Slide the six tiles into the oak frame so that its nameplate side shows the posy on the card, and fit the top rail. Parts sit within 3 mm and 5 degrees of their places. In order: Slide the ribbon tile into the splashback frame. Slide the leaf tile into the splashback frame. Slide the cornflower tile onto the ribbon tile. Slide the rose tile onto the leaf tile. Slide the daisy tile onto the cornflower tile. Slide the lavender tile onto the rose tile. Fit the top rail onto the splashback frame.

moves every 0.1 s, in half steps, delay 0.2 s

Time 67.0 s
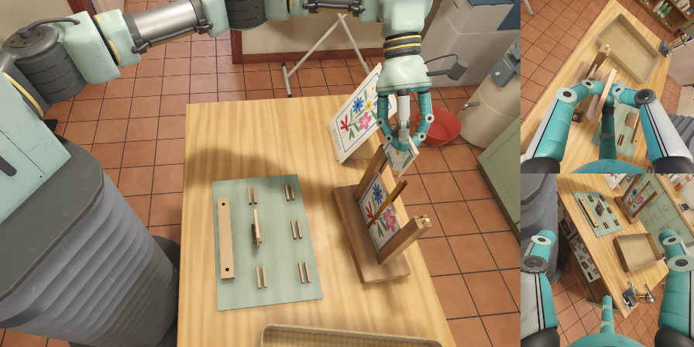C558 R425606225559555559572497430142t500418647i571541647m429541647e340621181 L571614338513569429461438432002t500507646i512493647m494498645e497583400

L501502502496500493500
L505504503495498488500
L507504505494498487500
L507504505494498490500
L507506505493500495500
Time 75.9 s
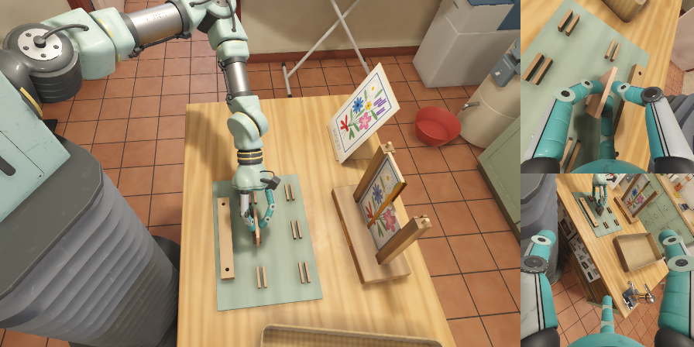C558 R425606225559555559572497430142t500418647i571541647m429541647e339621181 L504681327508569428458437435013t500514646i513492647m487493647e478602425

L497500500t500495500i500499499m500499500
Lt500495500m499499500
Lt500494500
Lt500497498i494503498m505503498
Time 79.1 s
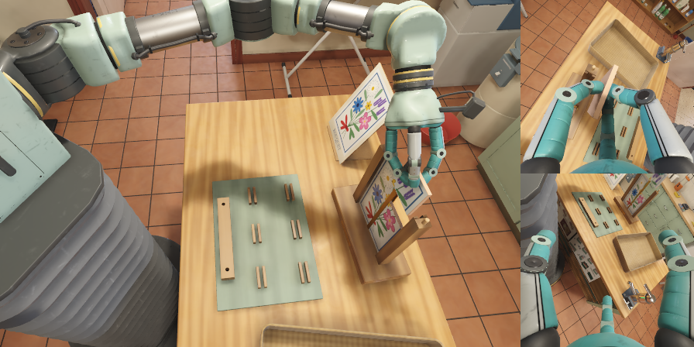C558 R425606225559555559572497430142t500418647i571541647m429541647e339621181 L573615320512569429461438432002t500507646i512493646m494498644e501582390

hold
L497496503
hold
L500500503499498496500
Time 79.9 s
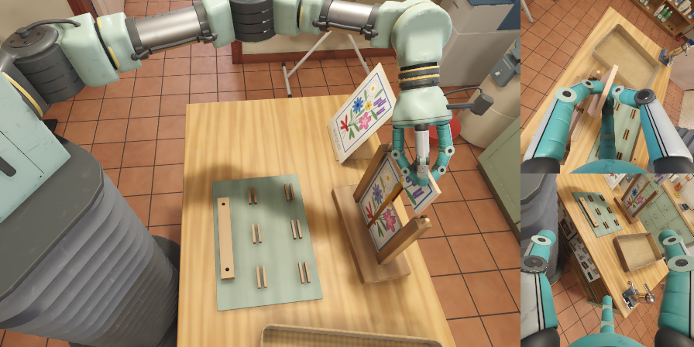C558 R425606225559555559572497430142t500418647i571541647m429541647e339621181 L575614320516568429459439432002t500507646i512493646m494498644e502582390

L507506505493498495500
L507508505
L505506503497500500500
L501506502
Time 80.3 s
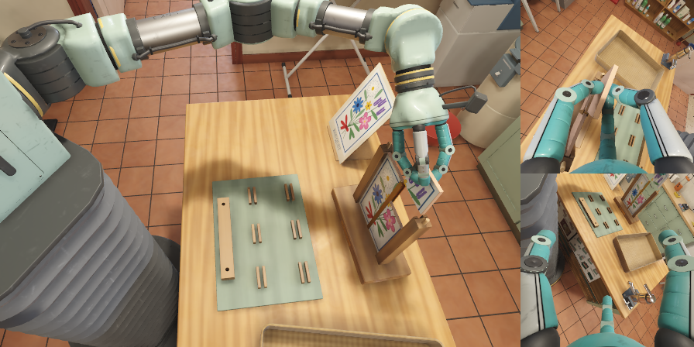C558 R425606225559555559572497430142t500418647i571541647m429541647e339621181 L577616321519565426457438434002t500507646i512493646m494498644e501585392

L500508500t500488494i480512486
L497510503
L495508504
L495504507
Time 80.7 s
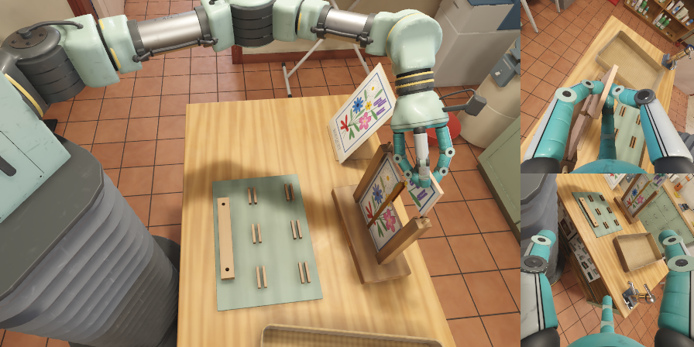C558 R425606225559555559572497430142t500418647i571541647m429541647e339621181 L578618321519564426457437435002t500507646i512493646m494498644e501586391

L497502505503500500500
L497504500506500500500
L497506497507500502500
L498508494508500501500
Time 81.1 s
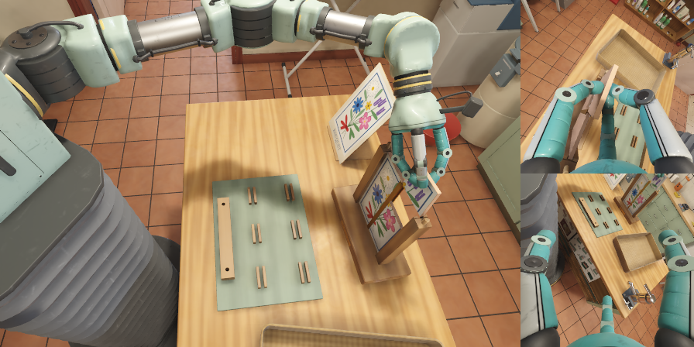C558 R425606225559555559572497430142t500418647i571541647m429541647e339621181 L578619322519565426457438434002t500507646i512493646m494498644e501587392

L499508496
L497510497506500500500
L497510497
L497510497504500502500
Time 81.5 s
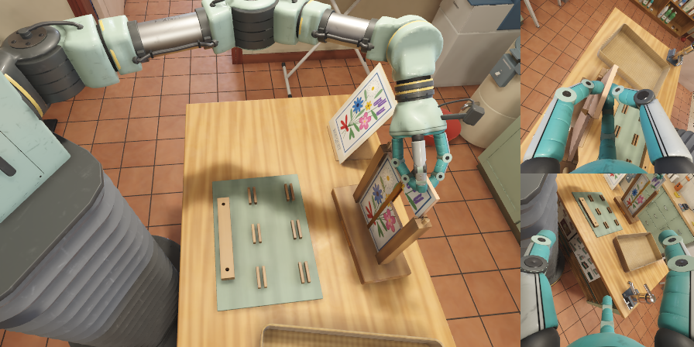C558 R425606225559555559572497430142t500418647i571541647m429541647e339621181 L578621321519568429458440432002t500507646i512493646m494498644e502586390

L496506498503500500500
L497502500
hold
hold
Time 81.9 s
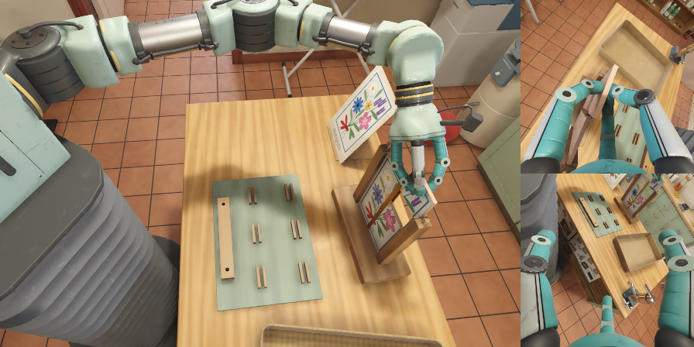C558 R425606225559555559572497430142t500418647i571541647m429541647e339621181 L578623320518570431458442431002t500507646i512493646m494498644e502586388

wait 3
L496496501
hold
hold
L496506501503496497500
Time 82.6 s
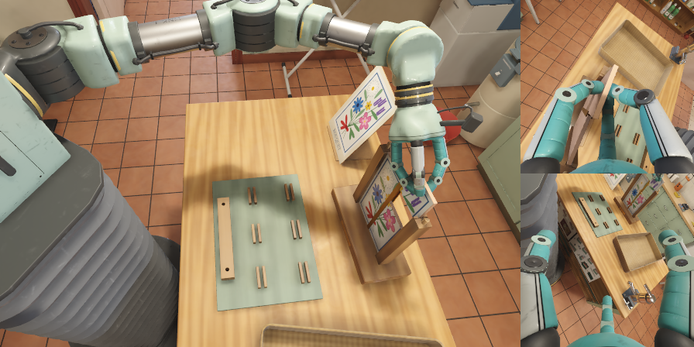C558 R425606225559555559572497430142t500418647i571541647m429541647e339621181 L578624321518570431458442430002t500507646i512493646m494498644e502587389

L494514500505492493500t500491496i484511490m511505493
L494526500508488491500t500494497i487509492m509503495
L494530500508484488500t500495497i489508493m507502496
L494536500509484489500t500496498i490507494m505501497e493504516
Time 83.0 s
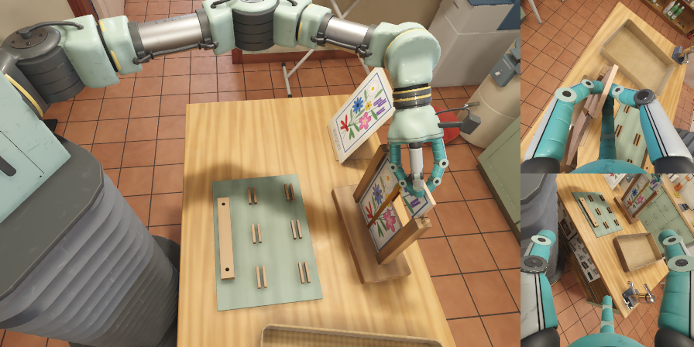C558 R425606225559555559572497430142t500418647i571541647m429541647e339621181 L578625320520570432459443429002t500507646i512494646m494498644e502587390

L494538500512484490500t500497499i491506495m504501498
L494536500512488493500i492505496
L496534498512490493500t500497499m503500499
L496526498509494495500t500498499i492504496
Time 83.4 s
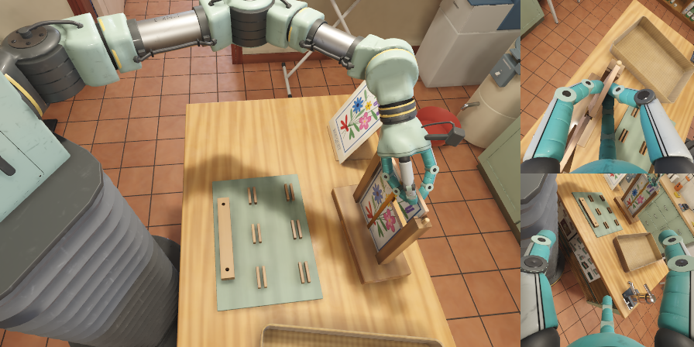C558 R425606225559555559572497430142t500418647i571541647m429541647e339621182 L578632320531573439462450422004t500508646i513493647m493498645e500588395

L497516500506496498500i493504496
L497506500t500497498i494503497m502500499
hold
hold
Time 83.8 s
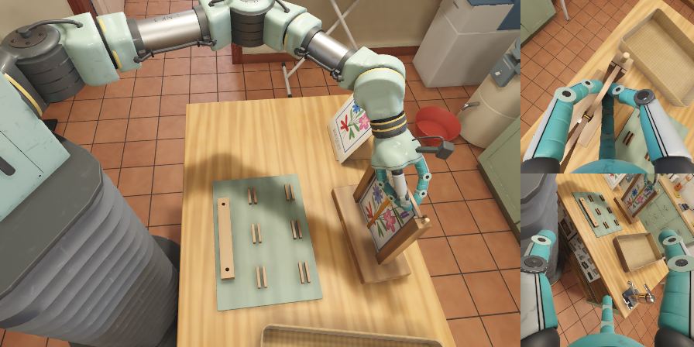C558 R425606225559555559572497430142t500418647i571541647m429541647e339621182 L578637320536575445465456417005t500508646i513493647m493497645e500588395

hold
Lt500500499i496503497m500499499
Lt500508500i502499498m493495501
L497494503t500514500i509495499m485491502
L497488503t500518501i511493500m483490502
L497480503t500515501i510494501
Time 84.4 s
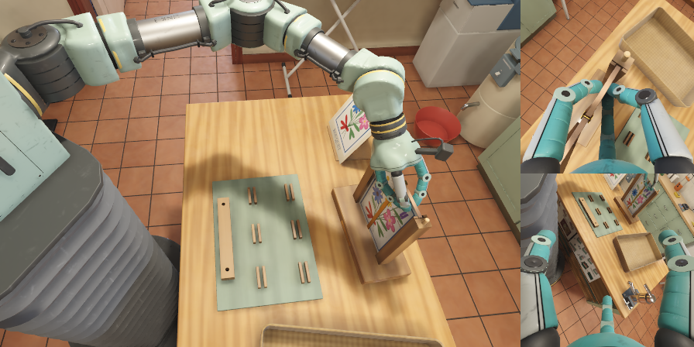C558 R425606225559555559572497430142t500418647i571541647m429541647e339621182 L578638320536575445465457417010t500511646i515492646m490495645e500588395

L498472501
L497460500i502499500
L493454501
L464470501
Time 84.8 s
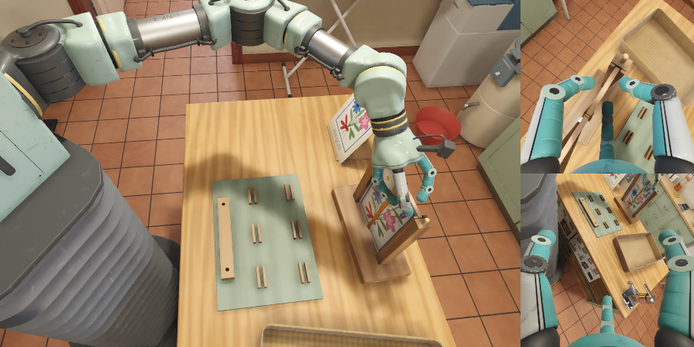C558 R425606225559555559572497430142t500418647i571541647m429541647e339621182 L578635320537575445465457417040t500528647i525486647m476486647e500587395

L433494504
L402522504
L390538503498502501500
L385552500498504504500
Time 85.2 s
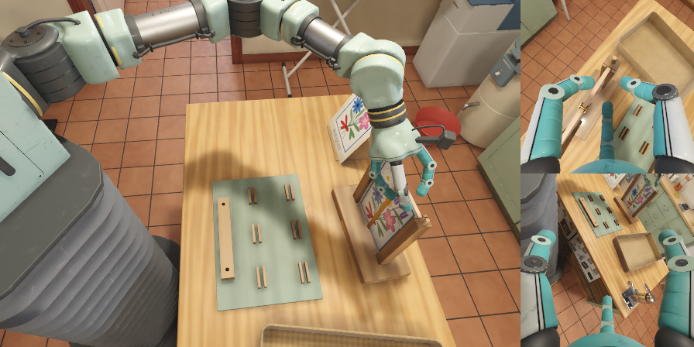C558 R425606225559555559572497430142t500418647i571541647m429541647e339621182 L573630320537575446465457417042t500529647i525486647m475486647e498585399

L388560497497506505500
L396568494496508508500
L403576493495510509500
L407584492495512509500e485524520
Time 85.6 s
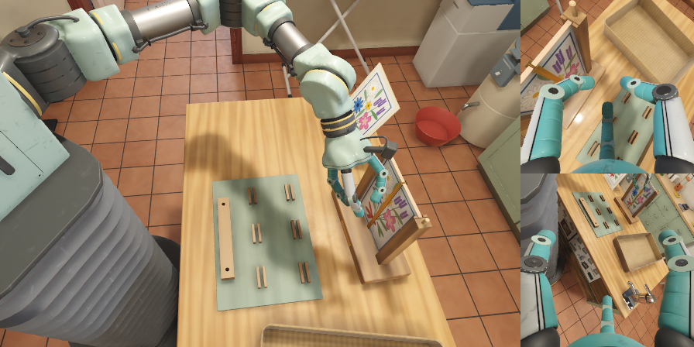C558 R425606225559555559572497430142t500418647i571541647m429541647e339621182 L553639320535575444464456418042t500529647i525486647m475486647e491588410

L410586495495512509500
L405580499495512509500
L399570504493512511500
L390560509493512511500
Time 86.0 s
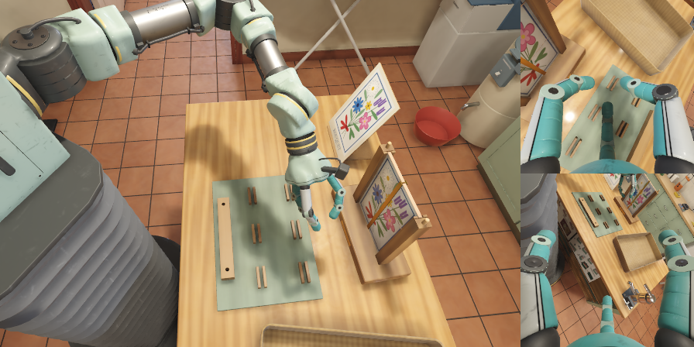C558 R425606225559555559572497430142t500418647i571541647m429541647e339621181 L536654319527575440462451422042t500529647i525486647m475486647e488592415

L385552513495512509500
L384546514495510509500
L382544515495510509500
L382542515496508508500
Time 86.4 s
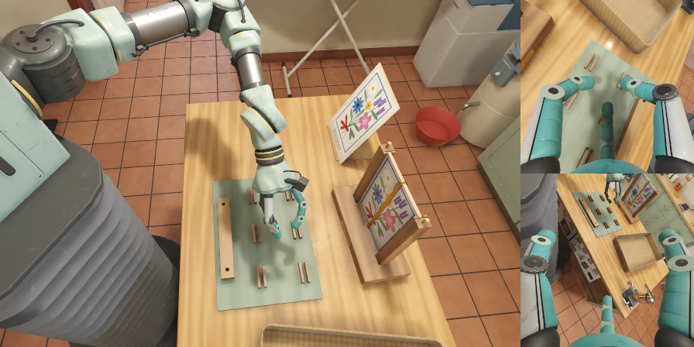C558 R425606225559555559572497430142t500418647i571541647m429541647e339621181 L516666320518575436459446426042t500529647i525486647m475486647e483597420

L382542515496508508500
L391540513497506505500
L401536513
L422530510
